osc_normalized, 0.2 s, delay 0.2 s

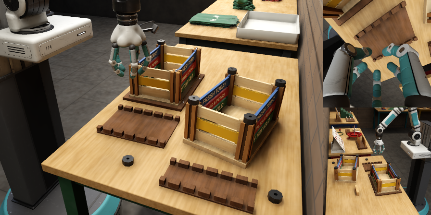R 457 -21 199, 0 0 -100, 9 -100 0, 46, tips 0 -31 146, 30 -10 146, 18 25 147, -18 25 146, -29 -9 146. Base. Camera 866 -762 558, -32 80 -51, 93 38 0

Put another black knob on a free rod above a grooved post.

[0.111, -0.260, -0.015, 0.011, 0.005, 0.168, 0.42, 0.000, 0.000, 0.000, 0.000, 0.000, 0.000, 0.000, 0.000, 0.000, 0.000, 0.000, 0.000, 0.000, 0.000, 0.000, 0.000, 0.000, 0.000]
